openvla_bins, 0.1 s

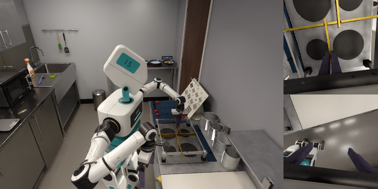R 27 381 846, 1 88 47, -35 45 -82, 128. L 314 275 1512, 0 88 48, -100 3 -4, 6. Base. Camera 1046, -1 -88 -47

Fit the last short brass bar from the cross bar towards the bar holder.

128 128 128 128 128 128 255 128 130 129 128 129 127 0 128 128 128
